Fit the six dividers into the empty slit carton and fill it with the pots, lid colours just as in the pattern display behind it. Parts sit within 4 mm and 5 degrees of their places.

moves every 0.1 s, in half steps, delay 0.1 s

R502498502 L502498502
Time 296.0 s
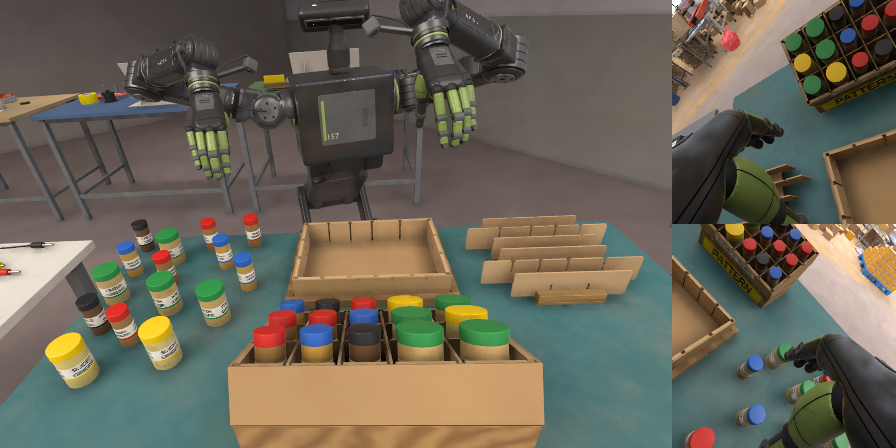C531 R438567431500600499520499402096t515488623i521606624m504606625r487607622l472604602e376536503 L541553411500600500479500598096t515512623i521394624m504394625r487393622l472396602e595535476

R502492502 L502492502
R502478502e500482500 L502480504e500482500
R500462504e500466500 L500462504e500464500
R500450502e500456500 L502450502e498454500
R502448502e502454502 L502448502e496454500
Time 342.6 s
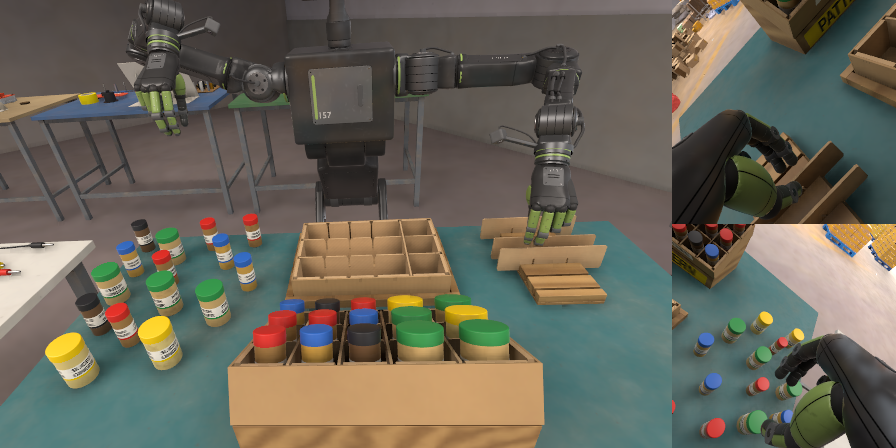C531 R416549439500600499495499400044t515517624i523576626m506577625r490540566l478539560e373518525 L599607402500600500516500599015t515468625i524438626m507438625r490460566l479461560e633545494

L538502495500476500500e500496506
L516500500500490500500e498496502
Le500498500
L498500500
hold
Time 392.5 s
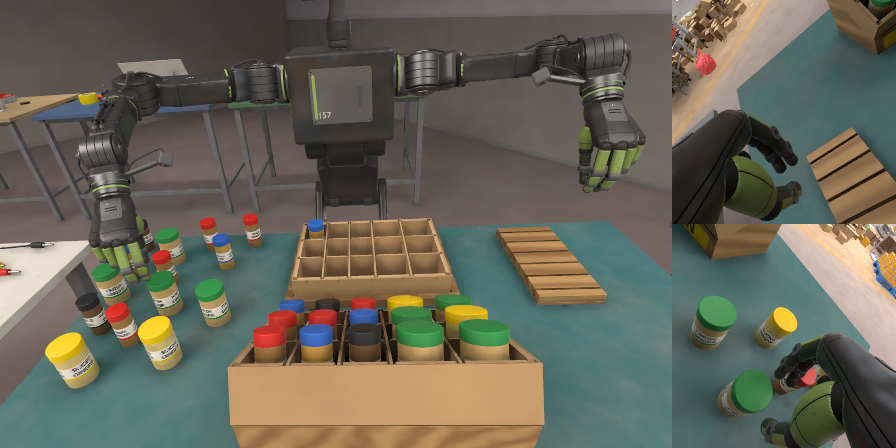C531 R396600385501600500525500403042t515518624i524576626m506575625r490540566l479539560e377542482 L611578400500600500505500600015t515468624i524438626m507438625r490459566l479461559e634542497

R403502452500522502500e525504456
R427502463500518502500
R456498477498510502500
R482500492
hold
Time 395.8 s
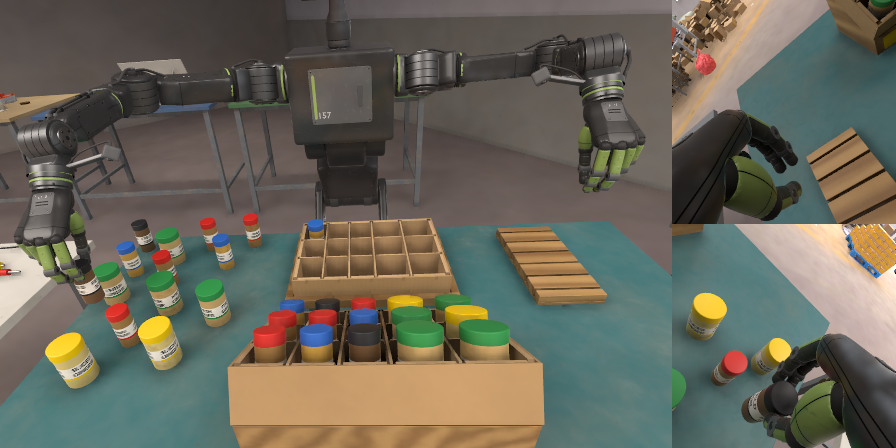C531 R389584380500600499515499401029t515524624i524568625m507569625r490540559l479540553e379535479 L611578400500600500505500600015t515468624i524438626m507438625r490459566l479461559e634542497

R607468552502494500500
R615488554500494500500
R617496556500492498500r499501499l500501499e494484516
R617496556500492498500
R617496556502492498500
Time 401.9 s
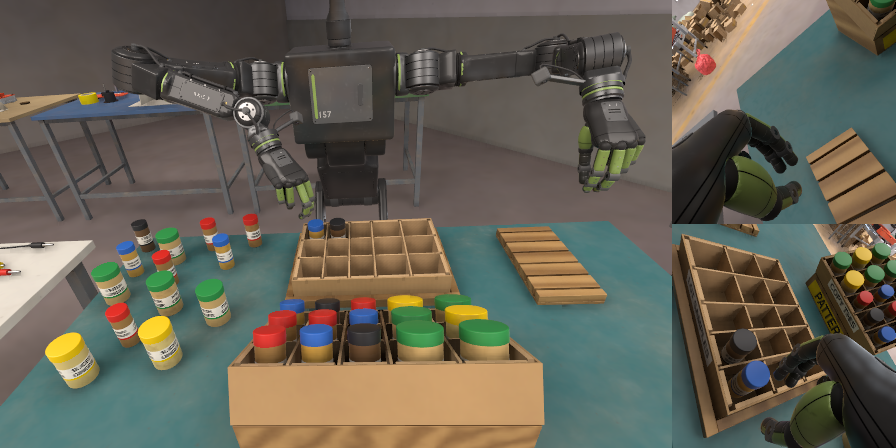C531 R464598433500600500574500433040t515519625i524574625m507574625r490540566l479539559e381526480 L611578400500600500505500600015t515468624i524438626m507438625r490459566l479461559e634541497

R409500534500462500500e442556601
R405502540502460500500e446574607
R417510539502464500500
R438516529502474500500
R466514517500484502500
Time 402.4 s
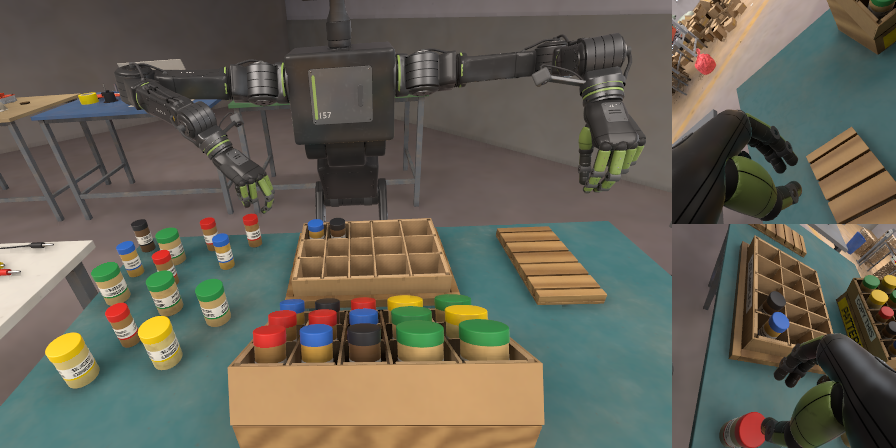C531 R444599442501600500590499457040t515519625i524574625m507574625r490540566l478539560e369541504 L611578400500600500505500600015t515468624i524438626m507438625r490459566l479461559e634542496

R486506506
hold
hold
R500508502t500499500i500502500m500502500
R498520502
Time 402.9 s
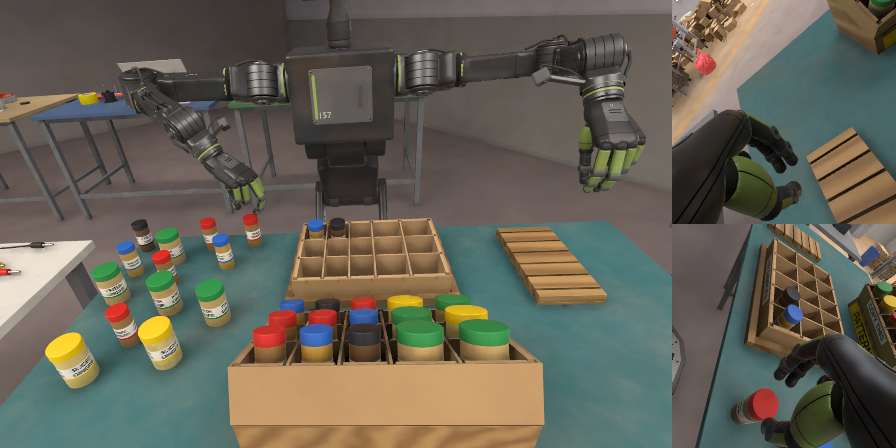C531 R441601443500600499592500461040t515519625i524574625m507574625r490540566l478539560e369541505 L611578400500600500505500600015t515468624i524438626m507438625r490459566l479461559e634542496

R498528502
R500530502t500499500
R500528502
R498524502500500500500
R498514502
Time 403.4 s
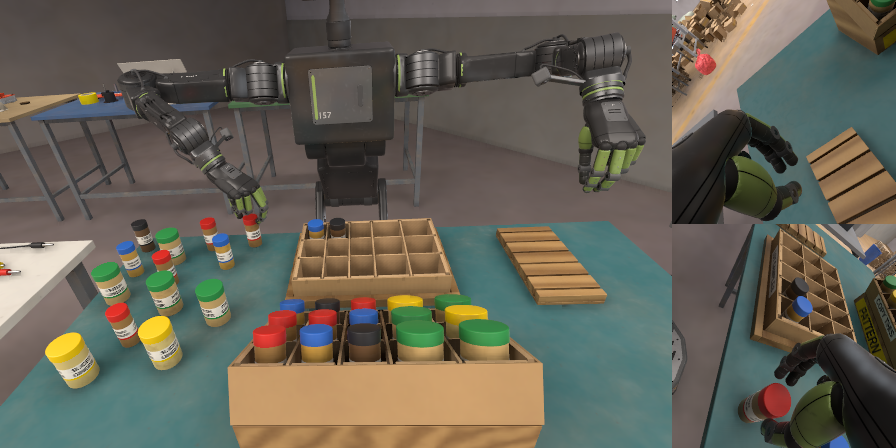C531 R441609443500600500592500461043t515518625i524576625m507576625r490540566l478539560e369543504 L611578400500600500505500600015t515468624i524438626m507438625r490459566l479461559e634542496

hold
hold
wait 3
R502498500
hold
hold
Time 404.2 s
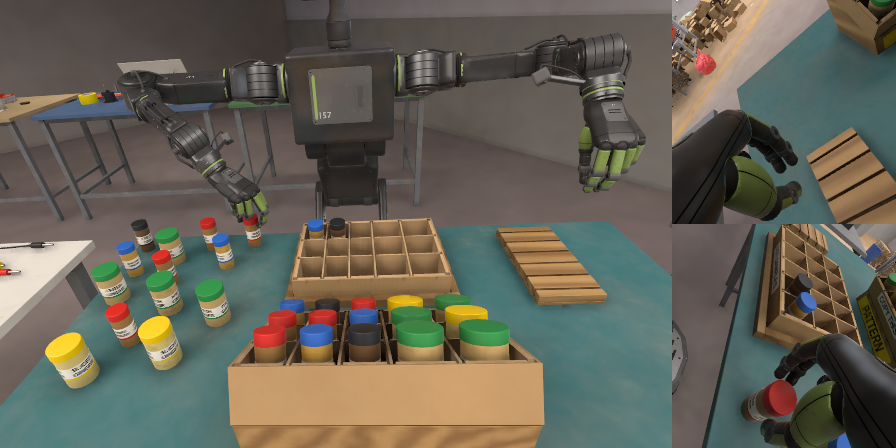C531 R441610443500600500592500461044t515518625i524576625m507576625r490540566l478539560e369543503 L611578400500600500505500600015t515468624i524438626m507438625r490459566l479461559e634542496

hold
Rt500506500i500495500m500495500
hold
Ri500495500
Rt500505500i500494500m500495500
Rt500505500
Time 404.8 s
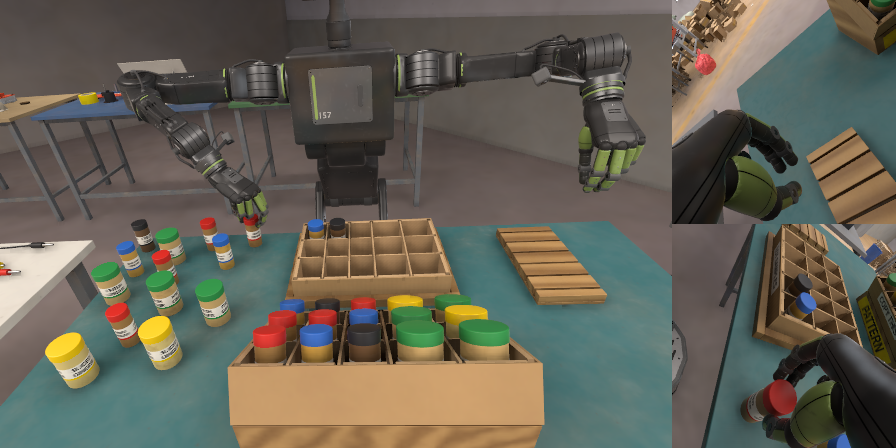C531 R441610443500600500592500461032t515523625i524570626m507571625r490540566l478539560e369543503 L611578400500600500505500600015t515468624i524438626m507438625r490459566l479461559e634542496

Rt500500499i499499500m500495501
Rt500504499i499498499m499500500
Rt501509498i499496499m499498499r500500499l500501499
Rt501513498i499494499m500497498r500500497l501500497
Rt501510498m500497499l501501497
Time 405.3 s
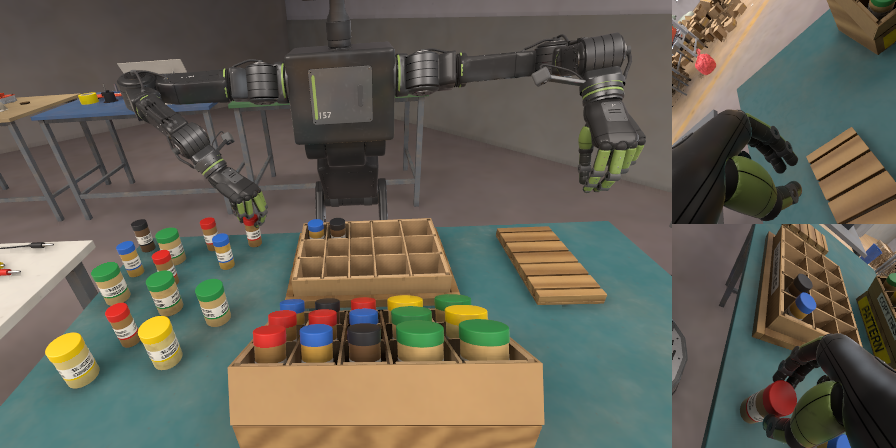C531 R441610443500600500592500461030t515524624i524569626m506569625r490540565l479539558e369543503 L611578400500600500505500600015t515468624i524438626m507438625r490459566l479461559e634542496

R500484502m500497499r500500497
R502454500t500509498r500500497l501500498
R514430490500508500500r500500497l500500498
R532418475500518500500r500500497l500500498
R555426459500528500500t501510498r500500497l500500498e519454442
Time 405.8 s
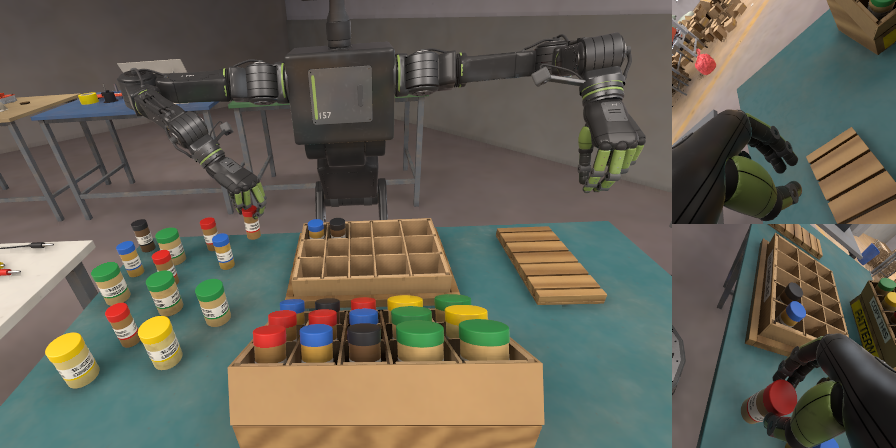C531 R445597440500600500589500455030t515524624i524569626m506569625r490540560l479540555e370540502 L611578400500600500505500600015t515468624i524438626m507438625r490459566l479461559e634542496

R577448445500538500500m500496498l500501498e537438411
R591472432500544500500i500493498r500501497l500501498
R595488430500548500500t501511497l500501498
R593496432500548500500t501512497
R589502435498548500500m500495499r499501499l500501499
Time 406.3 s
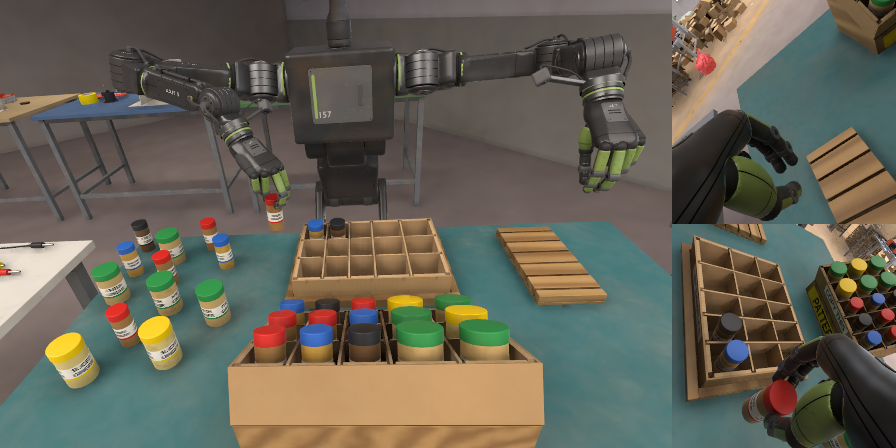C531 R468590423500600501565501424029t515524624i524569625m506569625r490541557l478541552e385524474 L611578400500600500505500600015t515468624i524438626m507438625r490459566l479461559e634541496

R577508445498542500500
R557512459496530498500r500502499
R532514475498518498500
Re520496486
R498500500498502500500
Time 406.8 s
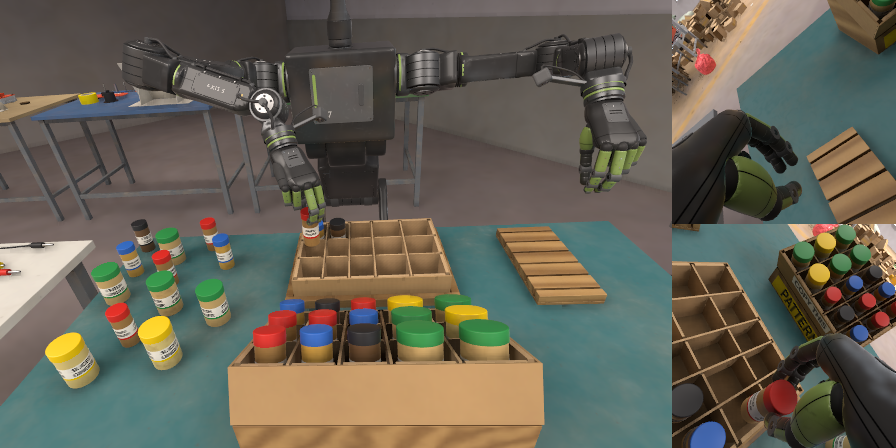C531 R482592413500600501546500411029t514524624i525569625m506569625r490543556l478542551e400522460 L611578400500600500505500600015t515468624i524438626m507438625r490459566l479461559e634541497

hold
hold
R496522504496500498500
R494548506494500496500
R494560506494500496500
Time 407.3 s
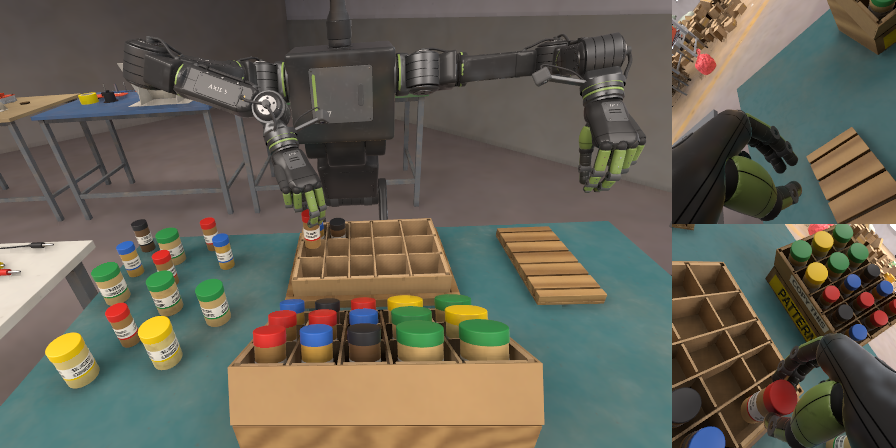C531 R481596413501600498546498411029t514524624i525569625m506569625r490543556l478542551e399526459 L611578400500600500505500600015t515468624i524438626m507438625r490459566l479461559e634541497

R496558504
R498548504
R500534502
R500516502
hold
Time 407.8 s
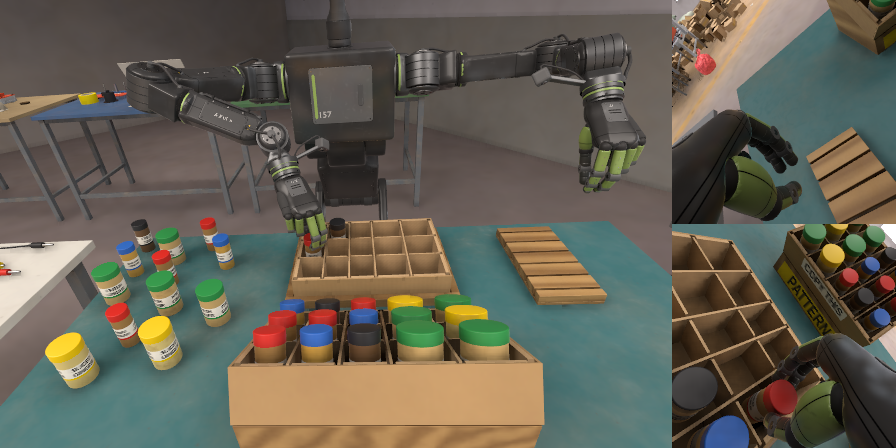C531 R481609413502600496545496411029t514524624i525569625m506569625r490543556l478542551e399534457 L611578400500600500505500600015t515468624i524438626m507438625r490459566l479461559e634541497

hold
R498500502t502512498i498493499
Rt502509499i499495499m500496499
Rt501503500i500498500m500499500
Rt500499500i501501500m500501500
Rt500497500i500503500m500503500
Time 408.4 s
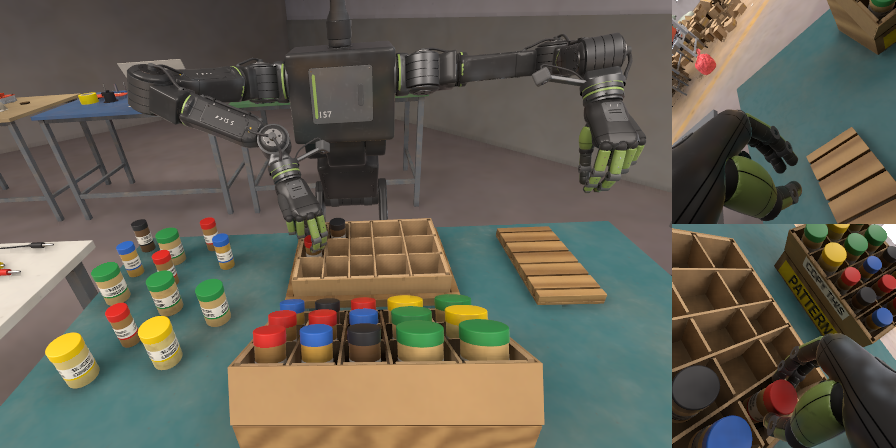C531 R481609414502600496545495411032t514523625i525570626m506570625r490543556l478542551e399534457 L611578400500600500505500600015t515468624i524438626m507438625r490459566l479461559e634541497

Ri500503500m500503500
hold
Ri500502500r500499501l500499501
Rr500497503l500500503
R498492502i499501500m500501500r500498506l500499503
R496468502r500499504l501497504
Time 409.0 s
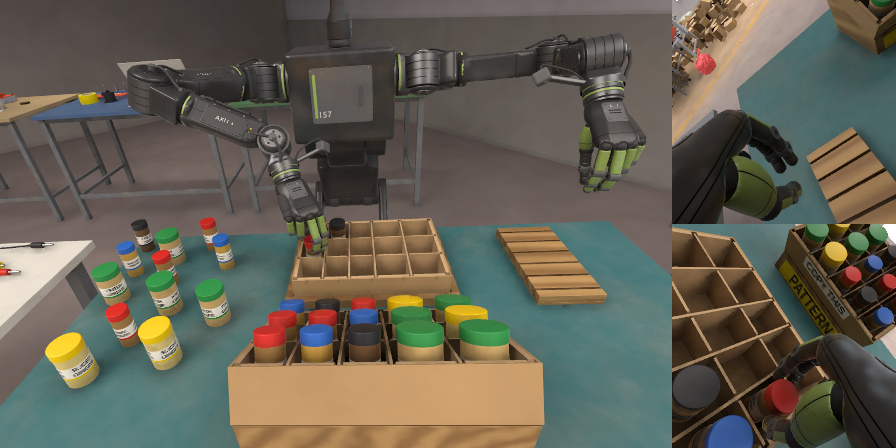C531 R481609414502600496545496411037t514521625i524573626m506573625r490540559l478541554e399534457 L611578400500600500505500600015t515468624i524438626m507438625r490459566l479461559e634541497

R488444504500496500500r500500503l501498505e490456518
R462444517502488500500r500500502l500500503
R434460529502480500500l500501503
R405480542502472500500r500500502l500500502
R385494550502466502500r500500502
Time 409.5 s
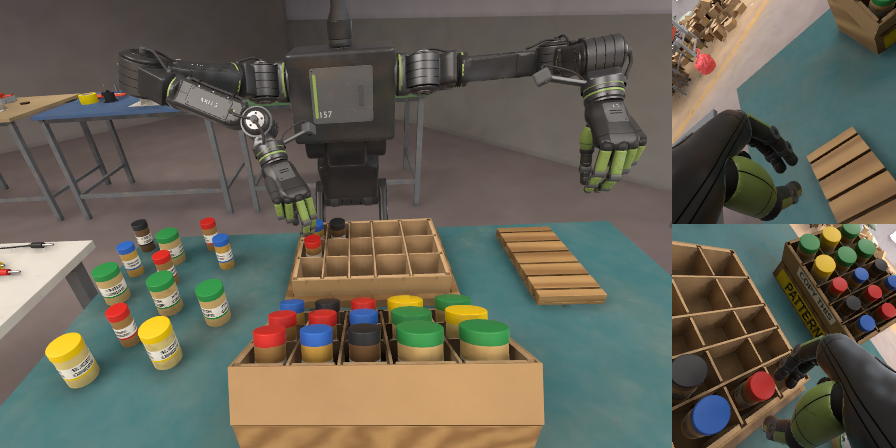C531 R468598419502600497557497418037t514521625i524574626m506573625r490540563l478539559e386527472 L611578400500600500505500600015t515468624i524438626m507438625r490459566l479461559e634541497

R383498550502466502500r500500502
R389498548502466500500r500500502
R389498550504464500500e444566619
R383500552504462502500
R381502554504462504500
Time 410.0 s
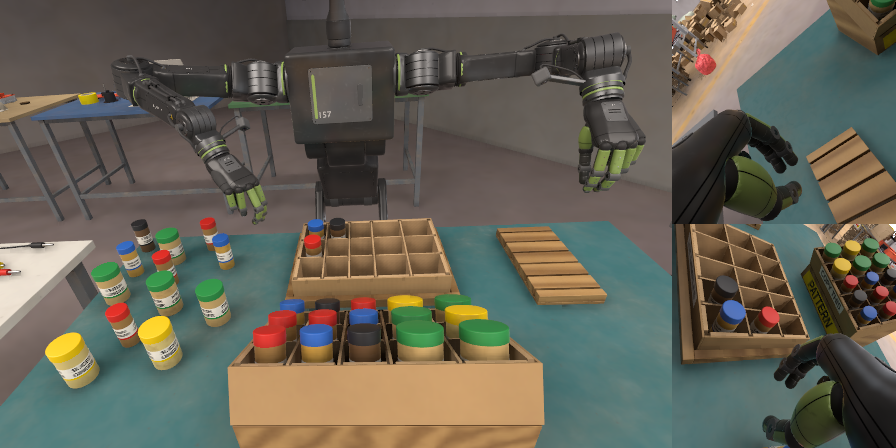C531 R440598431502600499578498438037t514521625i524574626m506573625r491540566l478539559e369540504 L611578400500600500505500600015t515468624i524438626m507438625r490459566l479461559e634542496

R385504550502464502500
R407510542502470502500
R433516531502478502500
R462514517
R484506506502496502500
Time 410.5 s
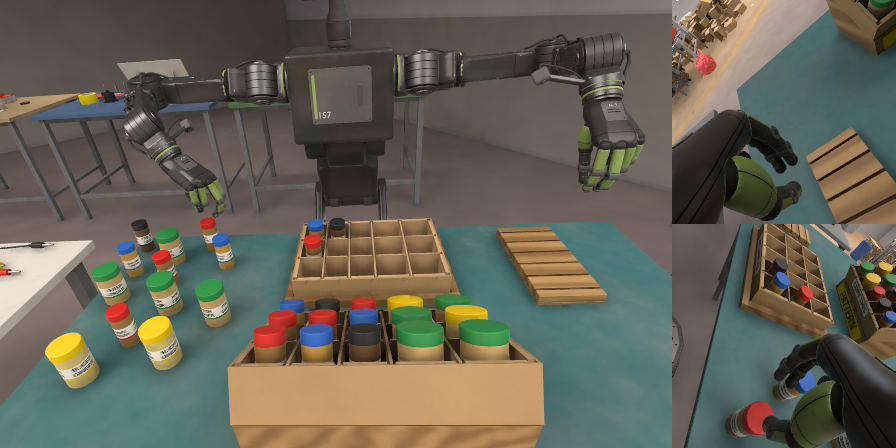C531 R416600441501600499592499460037t514521625i524574626m506573625r491540566l478539559e368547519 L611578400500600500505500600015t515468624i524438626m507438625r490459566l479461559e634542496

hold
hold
R500508500t501497500i500502500m500503500
R500518500t501496500i500503500
R500526500
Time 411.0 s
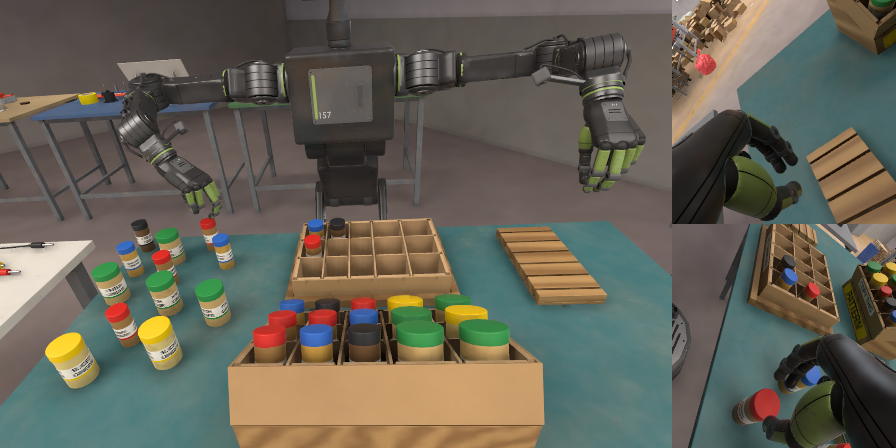C531 R415603442500600500592500461041t515519625i524575626m506576625r491540566l478539559e368547518 L611578400500600500505500600015t515468624i524438626m507438625r490459566l479461559e634542496

R500530500
R500528500
R500524502
R498514502
hold
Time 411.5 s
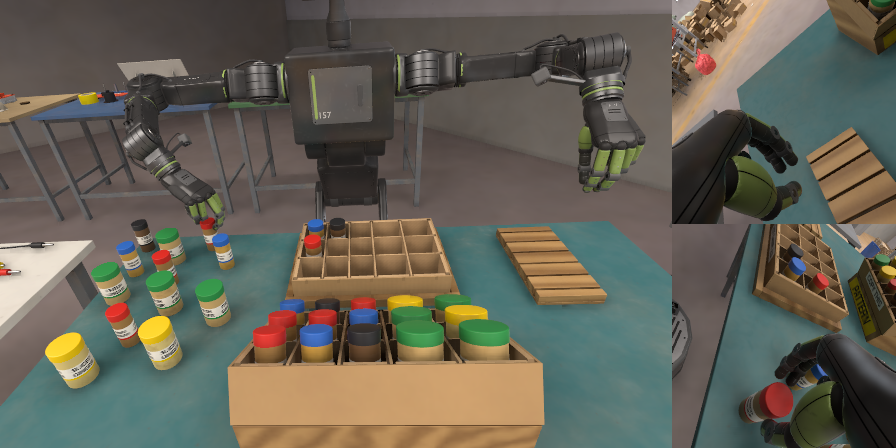C531 R415610441500600500592500461044t515517625i524576626m506576625r491540566l478539559e368547517 L611578400500600500505500600015t515468624i524438626m507438625r490459566l479461559e634542496

hold
hold
Rt500506500i500494500m500495500
hold
Rt500506500i500494500m500495500
Rt500505500i500494500m500495500
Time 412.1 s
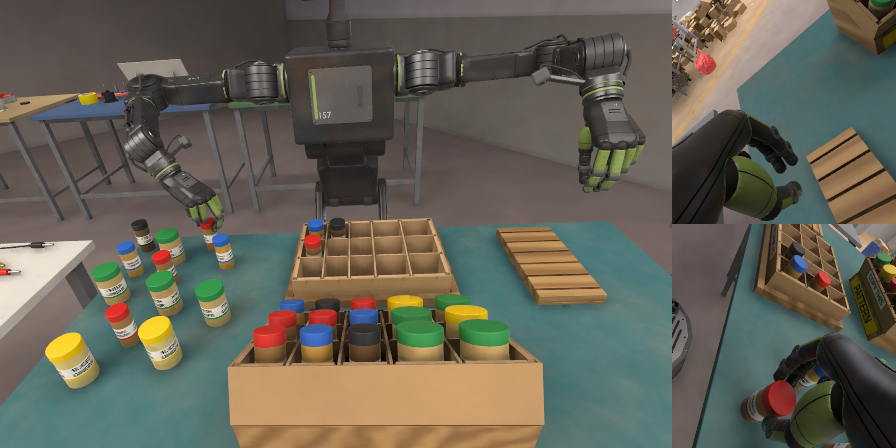C531 R415610441500600500592500461033t515523625i524571626m506571625r491540566l478539559e368547517 L611578400500600500505500600015t515468624i524438626m507438625r490459566l479461559e634542496

Rt500504500i500494500m500495500
Rt500499500i500499500m500495500
Rt500504499i500497499m500499499
Rt500509498i499495499m500498499r500500499l501500499
Rt501514497i499493498m500497498r500500497l501500497
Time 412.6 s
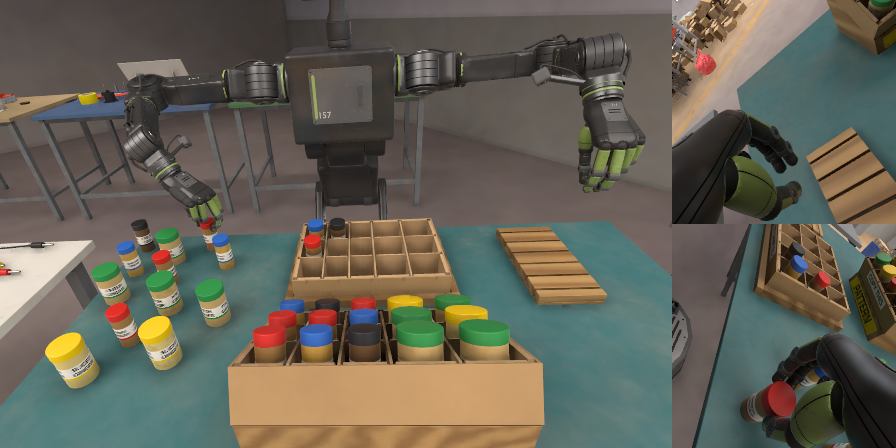C531 R415610441500600500592500461030t515523625i524568626m506568625r491540566l479539559e368547517 L611578400500600500505500600015t515468624i524438626m507438625r490459566l479461559e634542496

Rt501514497m500495498
R500482502i499492498r500500497l501500497
R502452500r500500497l501500498
R510422498500502500500l500500498
R522398498500506500500r499500497l500500498
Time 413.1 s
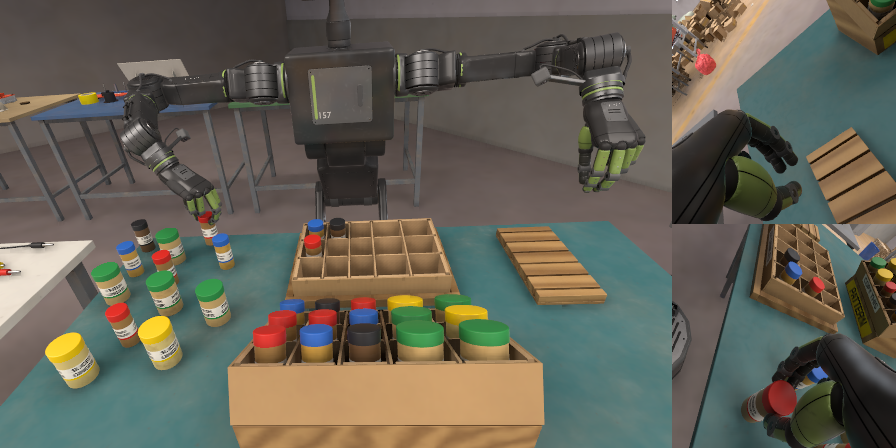C531 R416601441500600500592500461029t515524624i524568626m506568625r491540561l479539555e368547518 L611578400500600500505500600015t515468624i524438626m507438625r490459566l479461559e634542496

R542396495500510500500
R570410491500516500500t502513497r500501497l500501498
R596434486502524500500e505462452
R612462484500528500500e511452436
R618482484500530500500r499501498l500501499e519444424
